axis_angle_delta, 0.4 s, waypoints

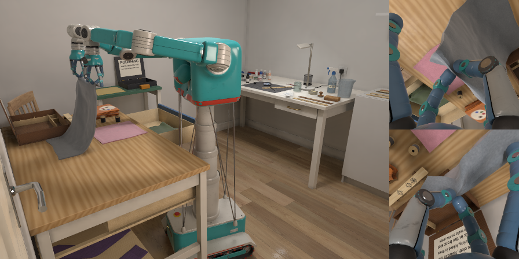R 621 -169 1134, 7 2 -100, 92 38 7, 0, tips 0 -7 123, 76 0 122, 0 6 123, -76 0 122. L 554 33 1126, 7 2 -100, 93 37 8, 1, tips 0 8 120, 75 0 122, 0 -6 118, -76 0 122. Base. Camera 551 1429 1383, -30 -89 -35, -94 33 -2

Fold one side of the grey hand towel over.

right position: 0.0 0.0 3.2; rotation: -0.33 0.72 -0.61 0.1; thumb: 0.0 2.3 -1.8; index: 0.0 0.0 0.0; middle: 0.0 -3.4 -3.0; ring: 0.0 0.0 0.0
left position: 0.0 0.0 3.2; rotation: 0.07 1.00 -0.04 0.1; gripper: 0.0; thumb: 0.0 -1.7 -1.2; index: 0.1 0.0 0.0; middle: 0.0 2.3 -1.9; ring: 0.0 0.0 0.0
base: 0.0 0.0 0.0
